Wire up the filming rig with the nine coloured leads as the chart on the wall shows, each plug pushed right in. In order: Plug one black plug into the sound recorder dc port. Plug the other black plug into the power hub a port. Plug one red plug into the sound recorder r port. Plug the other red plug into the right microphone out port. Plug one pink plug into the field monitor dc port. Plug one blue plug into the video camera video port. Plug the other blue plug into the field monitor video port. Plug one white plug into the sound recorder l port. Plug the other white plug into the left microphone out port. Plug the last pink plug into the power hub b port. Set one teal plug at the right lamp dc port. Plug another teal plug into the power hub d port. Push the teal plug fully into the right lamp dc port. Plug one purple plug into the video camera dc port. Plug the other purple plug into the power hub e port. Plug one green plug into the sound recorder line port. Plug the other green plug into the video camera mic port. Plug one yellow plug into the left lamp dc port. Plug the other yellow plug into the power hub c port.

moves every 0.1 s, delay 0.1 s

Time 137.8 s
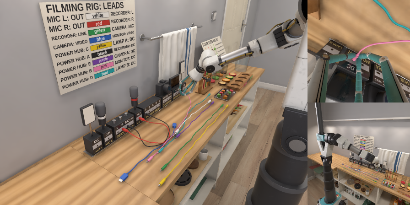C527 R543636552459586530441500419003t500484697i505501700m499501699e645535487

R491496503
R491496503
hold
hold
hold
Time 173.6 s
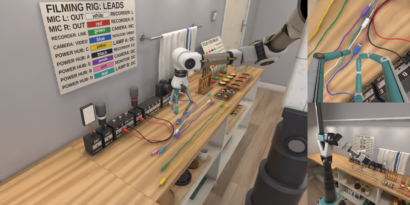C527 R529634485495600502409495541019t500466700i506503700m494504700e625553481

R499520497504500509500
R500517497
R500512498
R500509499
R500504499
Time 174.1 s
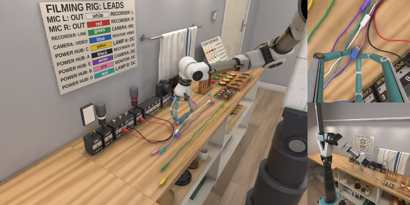C527 R529641485486599506410485541019t500466700i506503700m494504700e629555479

hold
hold
Rt500505500i495497500m505497500
hold
Rt500505500i495497500m505497500
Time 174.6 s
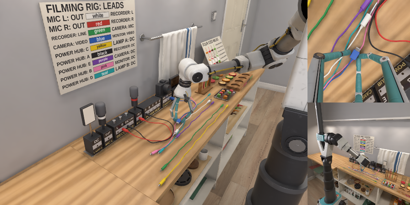C527 R529643485486599506410485541016t500469700i505502700m495502700e629556479

Rt500501500i496499499m504499499
Rt500506498i490495495m510495495
Rt500511497i484492492m516492492
Rt500514496i480490490m520490490
hold
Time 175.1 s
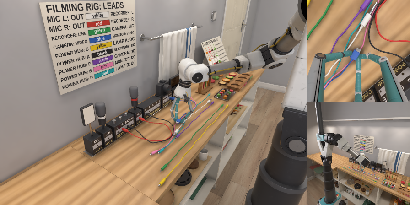C527 R529643485486599506410484541011t500472699i504501700m496501700e629556478

hold
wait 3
R500498499
R500496499
R500492499
R500488499
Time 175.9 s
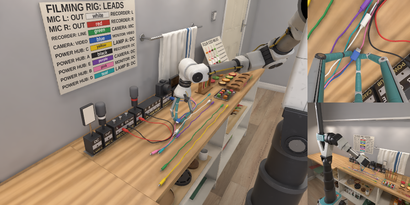C527 R529642485486599506410484541011t500473698i504501700m496501700e629556479

R500486499
R500487499
R500490499
R501494499
hold
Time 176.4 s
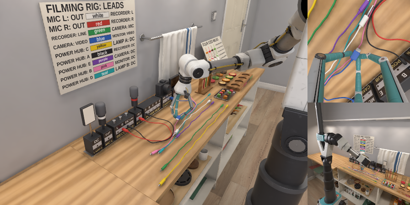C527 R528637485486599506410484541011t500473698i504501700m496501700e630554480

hold
hold
R498499502499505499500
R495500506499511498500
R491501511498520496500
R489501514497526495500
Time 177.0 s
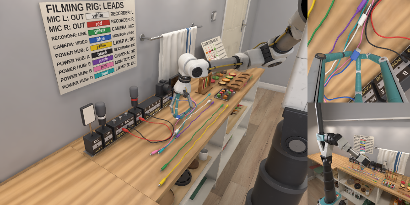C527 R528637487487599506412486546011t500473698i504501700m496501700e628555480

R488501517497530495500
R488501518496531495500
R489503517496529496500
R490504516496526497500
R494507510498518498500
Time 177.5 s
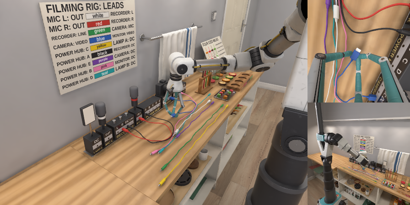C527 R523639495498600503443496582011t500473698i504501700m496501700e614560476

R497509505499510499500
R500510501
R500508500
R500504499
hold
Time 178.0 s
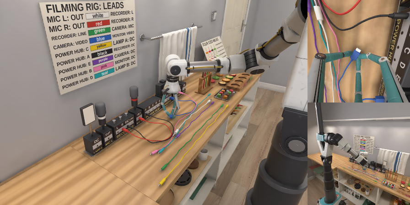C527 R522643497499600501454499589011t500473698i504501700m496501700e611561475

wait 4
R501500499
hold
hold
Rt500494500i502502500m499502500
hold
Rt500494500
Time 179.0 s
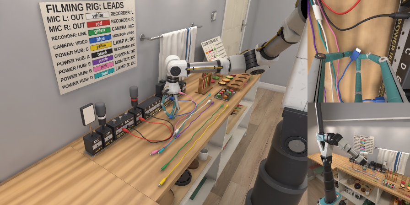C527 R522644497499600501454498589014t500470698i505501700m495501700e611561475

Rt500496500
Rt500499501m500502500
Rt500501501i500503500m499503500
Ri500504500m499504500
Rt500502500i500504500m499504500
Ri500503500
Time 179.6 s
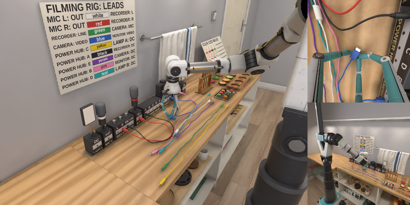C527 R522644497499600501454498589020t500467699i506505699m494505699e611561475

Rt500503499i500501500m501500500
Rt500504499i500499500m501497500
Rt500499500i500497500
Rt500498500i500495500m502495500
Ri499495500m502495500
R500498498
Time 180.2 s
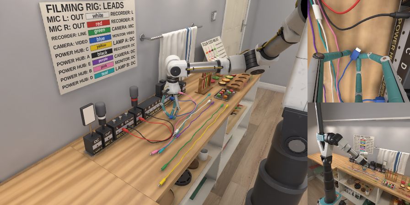C527 R522644498499600502454498589017t500468699i506502699m495502699e611561475

R500493498
R500486498i499502500m500501500
R501476498501495499500t500500501i499503500m500503500
R502471497501489498500e503486512
R503470495502478497500
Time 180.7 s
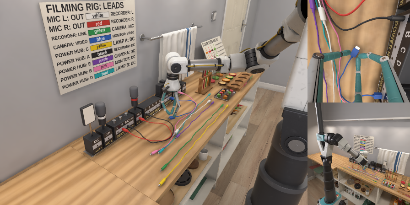C527 R522638497500600502451498587017t500467699i506502700m494502700e612560476

R504474494504469496500
R504483493505461495500t500499500
R503491494506457495500
R502497495507454496500
R502499496508454497500
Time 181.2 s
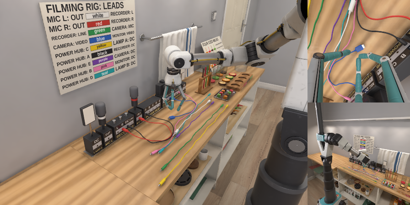C527 R524630496503599510413498549018t500466699i506503700m494503700e613554481

R503501496508453498500
R504501496509453499500
R504500496509453501500
R505500496508454502500
R505501497507454503500e531480509
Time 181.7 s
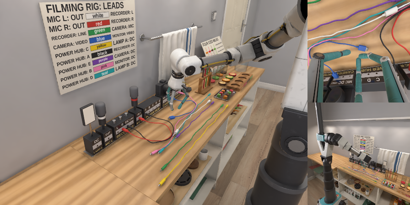C527 R524631495490597523405497470018t500466699i506503700m494503700e622548485

R505501498507454504500e533477509
R505501498507453506500
R505501498506453507500
R505501499504453508500
R505501501503453508500
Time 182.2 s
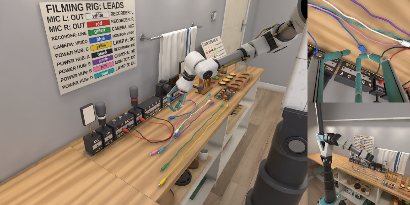C527 R525632494466593516450497413018t500466699i506503700m494503700e637538488

R504500502502454508500
R504501502501455508500
R504500501500458508500
R504499500499461508500e497478508
R504497498499466507500e493483507
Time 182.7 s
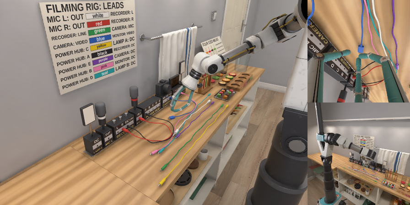C527 R526633494453587488517496402018t500466699i506503700m494503700e641527491

R504496497499473505500e493489505
R503497496499482503500e494496503
R502498496499490501500
hold
hold
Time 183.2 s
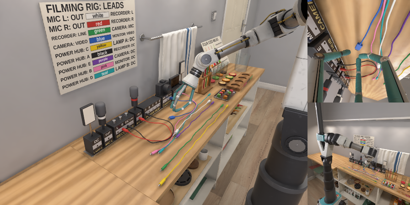C527 R527632492453585475542496410018t500466699i506503700m494503700e639524492

hold
hold
R500504498
R500510497500499500500
R501518497500498500500
R501521497501498500500
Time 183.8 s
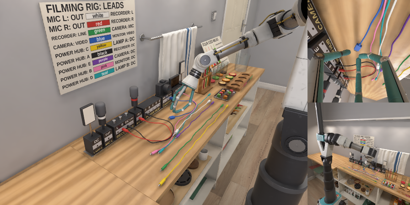C527 R527635492454585473544496410018t500466699i506503700m494503700e638526492

R500521497501498500500
R500518497
R500513498
R501509499
hold
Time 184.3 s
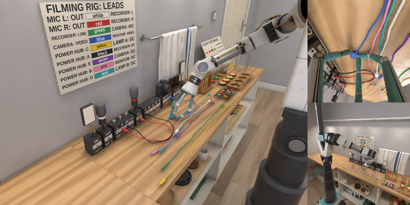C527 R527643491454585473546496411018t500466699i505503700m494503700e635530491

hold
Ri502501500
hold
Rt500501501i504502501
Rt500502500i499499500m504498499
Rt500505500i497498501
Rt500506500
R500500498
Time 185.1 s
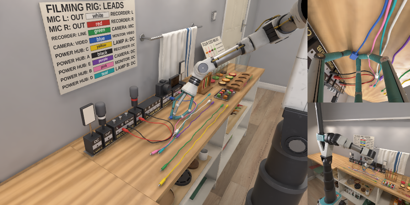C527 R527643492454585473545497411014t500470700i504502700m494502700e635530491

Rt500501500m503500499
Rt500507498i491495496m511495496
Rt500513496i484490492m519491491
R500497498t500517495i479488489m524488488
R501491498
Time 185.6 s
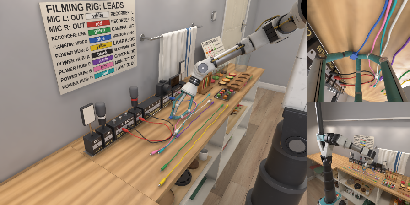C527 R527644492454585473545497411011t500473699i503502699m495501700e635530491

R500481498t500513497i482490491m520490491
R500473499t500510498i485491493m517492493
R500472499
R500476499
R500485498
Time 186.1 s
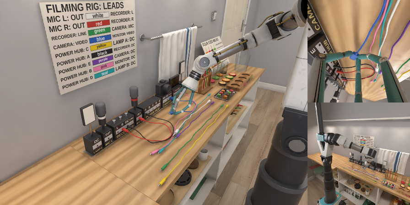C527 R527634491454585473545497411011t500473699i503502699m495501700e638526492

hold
hold
hold
R502493502500502500500
R503487505500504500500
R506480512500508500500
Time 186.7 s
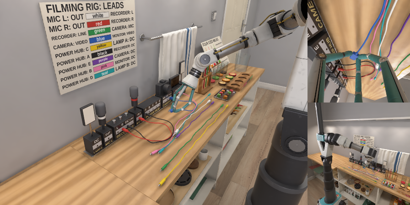C527 R527632492454585473545496411011t500473699i503502699m495501700e639525492

R509477517500512500500
R513481528500520500500
R517488537500528500500
R520497544500536500500
R521500547500540500500
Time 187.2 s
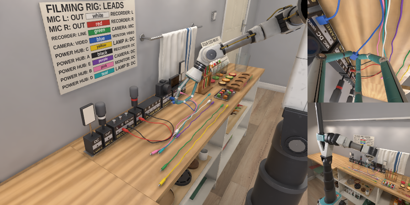C527 R532625506449585488516496401011t500473699i503502699m495501700e649519491

R520502548500541500500t500511497i484491492m518491492
R519503548500541500500t500513496i482490491m520490490
R518506545500535500500t500511498i484491493m518491492
R516509541500528501500t500513497i482490491m520490491
R511512534500519501500t500510498i485491493m517492492e494508500
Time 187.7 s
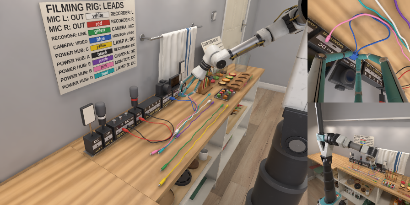C527 R541627530452585518458496409011t500473699i503502699m495501700e652521489

R507514527500512500500
R499514520501506500500
R493513514501503500500
R491510508
R491506505
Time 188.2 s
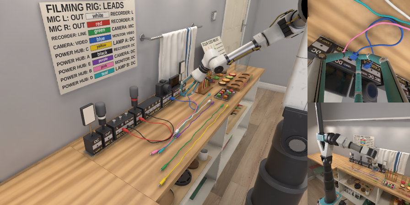C527 R542634541454585526445495417011t500473699i503502699m495501700e647525489

R495503501
hold
hold
hold
hold
hold
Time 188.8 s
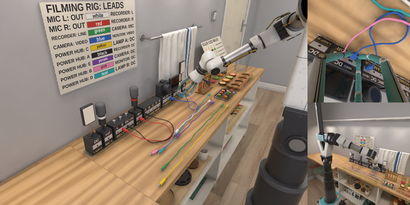C527 R540635543454585526445496417011t500473699i503502699m495501700e646527490

R500498498
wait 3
R499498500
R497498501
R495498502500499500500
R494498502
R495498502
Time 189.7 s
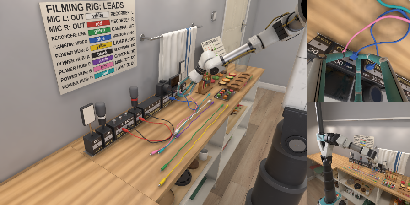C527 R539635544454585526445496417011t500473699i503502699m495501700e645527490

R496498501501500500500
R498498501
R498498500
Rt500512497i483490492m519490492
Rt500514496i481489490m520489490
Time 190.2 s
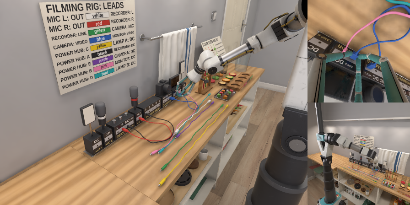C527 R538635544454585526445496416011t500473699i503501699m496501700e643528490

Rt500516496i479488489m522488489
hold
Rt500515496
Rt500519494i475486486m526486486
R498498500t500529490i463479477m538479477
R497498501t500531489i461478475m540478474
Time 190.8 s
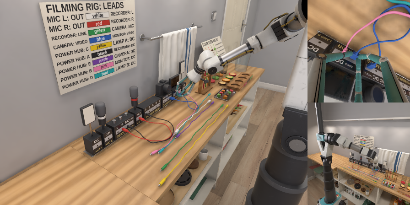C527 R538635545454585526445496416009t500475698i503502699m496502700e643528490

R495498502499500501500
R493498503
R493498503499500501500
R493497503499499501500
hold
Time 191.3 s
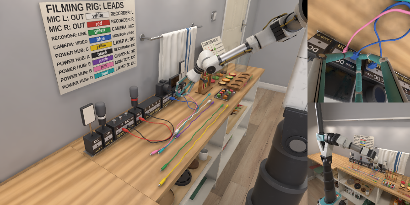C527 R537635545454585525445494417009t500476697i503502699m497502699e642528490

R493497502
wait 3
R497497499t500524493i467481481m533481481
Rt500519495i472484485m528484485
R499498499t500516496i475486487m525486487
R500498498t500514497i478487489m522487489
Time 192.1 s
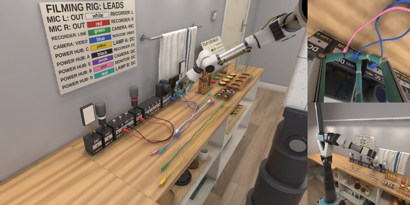C527 R536635546454585524445494417009t500475698i503502699m497502699e641528491

R501498498t500513497i480488490m520488490
R501499498t500512497i481489491m519489491
Rt500511497i483490491m518490491
Rt500509498i486492493m515492493
Rt500506499i488493495m512493495
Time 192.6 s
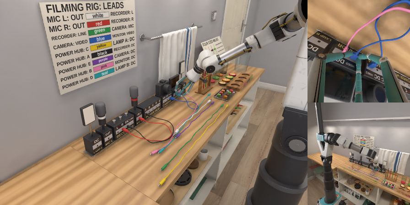C527 R537635546453585524446494416010t500474698i503502699m496502700e642528490

Ri489493495
hold
Rt500495500i502501500m499501499
hold
Rt500495500
Rt500496500
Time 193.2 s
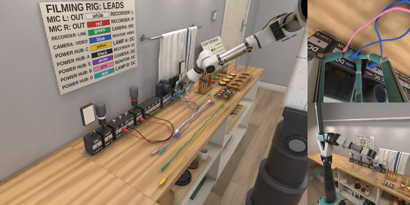C527 R537635546453585524446494416016t500470698i506503700m494503699e642528490

Rt500495501
Rt500494501
hold
R501498499t500496501
hold
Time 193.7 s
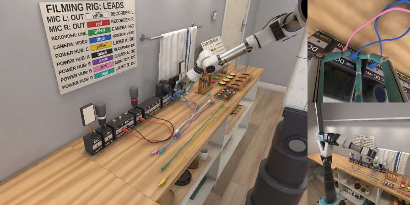C527 R537635545453585524446494416018t500468699i506503700m494503699e642528490

Rt500497501
Rt500498501
Rt500499501
Rt500499500
hold
Rt500498499i499499499
R501496497t500498499i498499499
R502492496m501499501
R506485493i497498499
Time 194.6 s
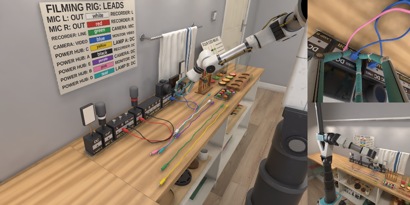C527 R537634545453585524446494416018t500467698i506503699m494503699e643527490

R511478490t500500501i498499500m501500500
R516475484500497500500i499500500
R518477476499493499500i500501500
R512483465499483497500
R503488454498472495500
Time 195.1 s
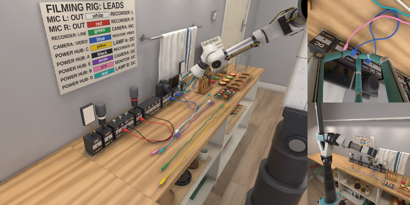C527 R543626539453585521450494414018t500467699i505503699m494503700e651519490

R493494442498462494500
R487497433498457493500
R485500428499454492500
R484500427500453492500
R483501427502453492500t500499500
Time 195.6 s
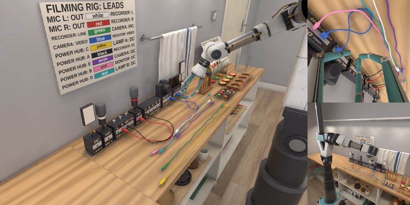C527 R539625510458590492508495400018t500467699i506503699m494503700e647518491

R482501426503453492500e464512508
R483501425504453492500
R484502427505455493500
R486507434505461495500
R489512444504469496500
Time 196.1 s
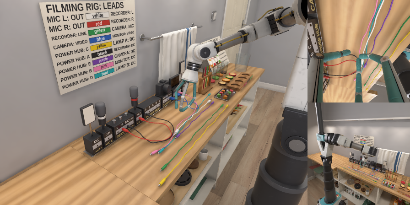C527 R533626476482595475572495431019t500466699i506503699m494503700e630525494

R492514459503478497500
R495512471502486499500
R498508484501493500500
hold
hold
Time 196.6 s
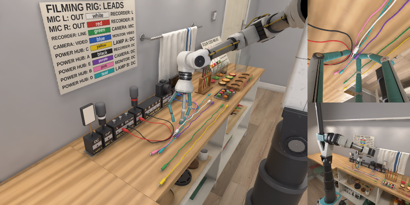C527 R531632461492596475588495453019t500466699i506503699m494503700e621530493

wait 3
Rt500502501
R500499498
Rt500503501
Rt500504501
Rt500505500
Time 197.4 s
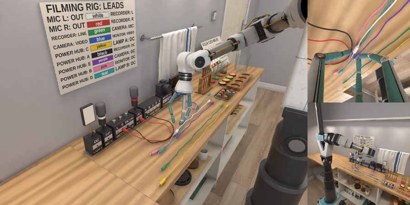C527 R531632461492596475588495453017t500469700i506503699m494503700e622530493

Rt500505500
Rt500506500
Rt500505500
Rt500506500
Rt500506499
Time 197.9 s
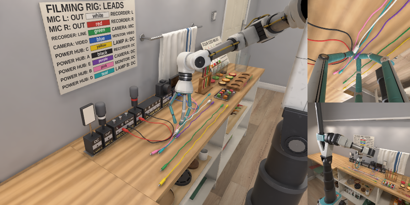C527 R531632461492596475588495453012t500477700i506503699m494503700e622530493

Rt500506499
hold
hold
R498504497506500498500
R495510495513499496500
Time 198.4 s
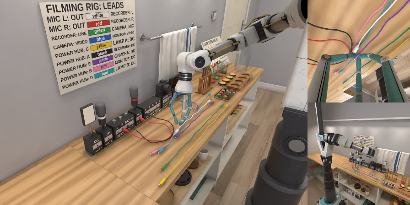C527 R531632461492597475588495453007t500484699i506503699m494503700e621530493

R492516492518499494500
R492520493520499494500
R494519495515500496500
R497515497
R498508500
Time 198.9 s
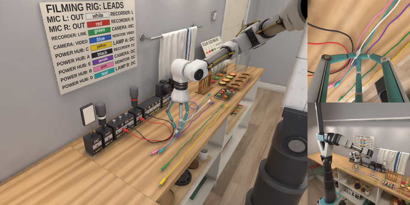C527 R528640460500600499588500453007t500484699i506503699m494503700e609538490

R497504502
R492501503
R489499504i500499500
R491499503t500501500i500498500m500498499
Rm501497499
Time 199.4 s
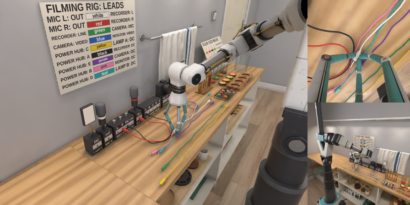C527 R525642462500600500588500453008t500484699i506504700m494504700e607539489

R503499497m501496499
R508499495t500503500m501495499
R511499493m501495499
R511498494t500504500
R507494495
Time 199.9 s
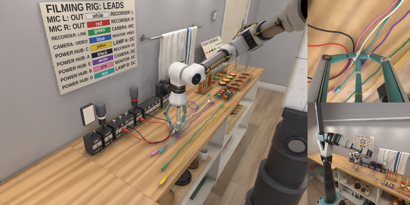C527 R527642461500600500588500453007t500484700i506503700m494502699e609539490

R504488497499500500500t500500499i499500500m501502500
R504481501493500502500t500498499m501504501
R505477503485500504500m500504501
R506478505481500505500m500501500
R505483504482500505500
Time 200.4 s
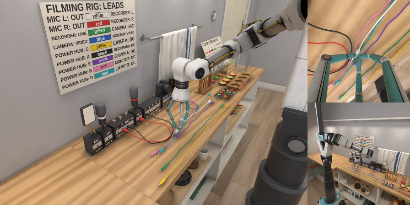C527 R530635460497599489588498453007t500484699i506503700m494504700e617533492

R503490502488500504500t500501500
R501495500m500499500
hold
R499498498499500500500
hold
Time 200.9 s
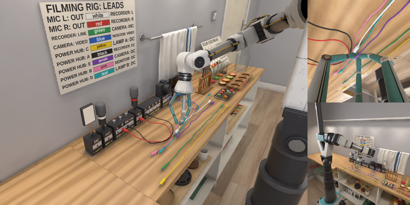C527 R530632460492597475589495454007t500485699i506503700m494503700e621531493

hold
hold
R501499499
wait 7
R498504497506501498500e492501500
R496510495513502496500
